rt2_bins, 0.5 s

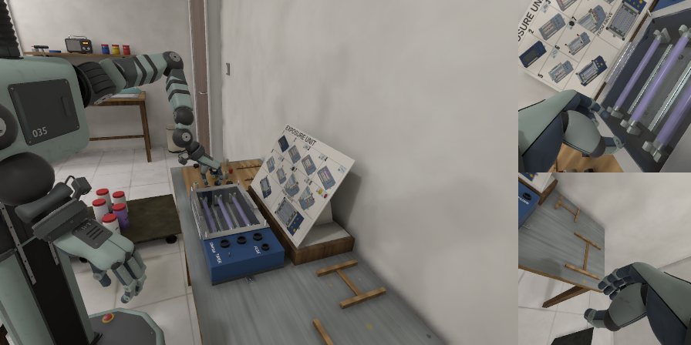R 443 -251 1040, 0 0 -100, 100 0 0, 35, tips 12 15 104, 17 62 105, 3 63 105, -10 63 102. L 387 350 914, 0 2 -100, -95 -32 -1, 22, tips 13 -15 104, 13 -63 105, 5 -36 62, -8 -33 55. Base. Camera 695 -518 1376, -14 90 -42, 99 17 4

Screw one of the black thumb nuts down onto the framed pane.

0 128 128 128 127 128 128 145 128 128 128 128 128 128 128 128 128 128 128 128 86 195 107 124 128 155 186 128 128 128 128 128 128 128 128 128 128 128 128 128 128 128
